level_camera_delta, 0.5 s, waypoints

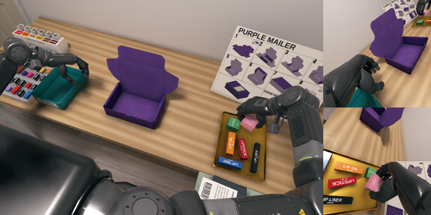R 346 662 391, 21 98 0, -74 16 65, 46, tips 16 16 124, 21 77 125, 4 77 125, -12 76 121, -28 73 109. L -317 610 557, 26 96 -10, -75 14 -65, 36, tips 15 -21 124, 21 -72 125, 4 -72 125, -12 -73 122, -28 -75 109. Base. Camera 754, 1 83 56, 100 -2 0

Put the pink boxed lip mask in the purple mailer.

R305483523496479495485t500514498i500491499m500496499r500498500l500500500 L499500500500500500500t500500500i500500500m500500500r500500500l500500500 B500500500
